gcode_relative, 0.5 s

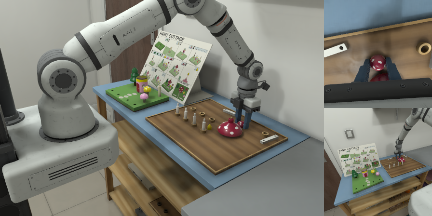R 681 -134 820, 0 0 -100, -13 -99 0, 35. Base. Camera -125 -709 1342, 53 73 -44, 81 -58 1

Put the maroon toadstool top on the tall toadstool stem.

G91 G1 X-22.6 Y77.9 Z38.6 A0.0 B-0.2 C5.7 S0.0
